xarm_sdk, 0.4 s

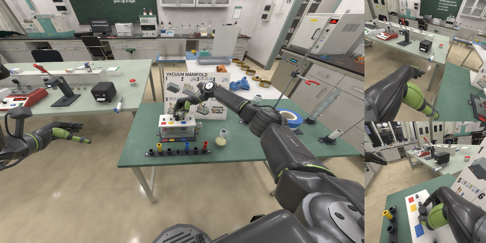R 588 -168 131, -39 58 -71, 83 56 0, 14, tips 15 26 124, 15 65 126, 7 45 63, -10 43 56, -22 42 51. L 530 232 199, 31 -64 -71, -90 -44 0, 96, tips 15 12 123, 21 -106 124, 4 -106 125, -13 -107 122, -28 -104 102. Base. Head -19 42. Camera 103 -28 549, 70 -24 -67, -32 -95 0
right.set_servo_cartesian([587.8, -167.6, 130.9, 179.6, -44.6, 124.6])
right.set_gripper_position(124)
right.move_thumb(15.1, 26.2, 124.3)
right.move_index(15.2, 65.2, 126.0)
right.move_middle(6.6, 45.2, 62.9)
right.move_ring(-9.9, 43.3, 55.6)
right.move_little(-21.8, 41.7, 51.2)
left.set_servo_cartesian([530.1, 232.4, 199.4, -180.0, -45.1, -64.2])
left.set_gripper_position(850)
left.move_thumb(15.1, 12.0, 123.1)
left.move_index(21.1, -105.7, 124.2)
left.move_middle(4.0, -106.2, 125.3)
left.move_ring(-12.5, -106.9, 121.5)
left.move_little(-28.1, -104.4, 102.2)
base.move(0.0, 0.0, 0.0)
head.move(-18.9, 42.0)

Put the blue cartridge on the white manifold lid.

right.set_servo_cartesian([587.7, -167.1, 131.1, 179.6, -44.7, 124.6])
right.set_gripper_position(180)
right.move_thumb(15.1, 22.2, 124.3)
right.move_index(15.2, 71.9, 125.9)
right.move_middle(6.7, 42.7, 72.1)
right.move_ring(-9.9, 40.8, 63.3)
right.move_little(-21.7, 39.5, 55.7)
left.set_servo_cartesian([530.1, 232.3, 199.4, -179.9, -45.1, -64.2])
left.move_thumb(15.0, 12.0, 123.1)
left.move_index(21.1, -105.6, 124.2)
base.move(-0.1, -0.1, 0.0)
